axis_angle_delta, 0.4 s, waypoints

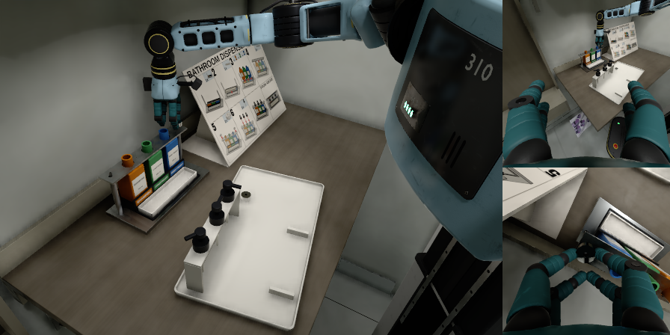R 512 -475 1014, 0 0 -100, 3 100 0, 20, tips 18 -19 131, 19 17 131, -19 7 127, -19 -6 127. L 326 282 1238, 37 -85 -37, -93 -37 -8, 112, tips 19 66 131, 19 -66 131, -19 -66 131, -19 66 131. Base. Camera 374 332 1506, -9 -77 -63, -100 7 5

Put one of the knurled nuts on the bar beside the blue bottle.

right position: -0.3 -0.9 0.0; rotation: 0.00 0.00 -1.00 30.5; gripper: 0.5; thumb: 0.0 1.0 -0.3; index: 0.0 -1.5 -0.5; middle: 0.0 -0.3 -0.2; ring: 0.0 0.4 -0.2
left position: 0.0 0.1 0.0; rotation: -0.77 -0.62 0.12 0.1
base: 0.0 0.0 0.0
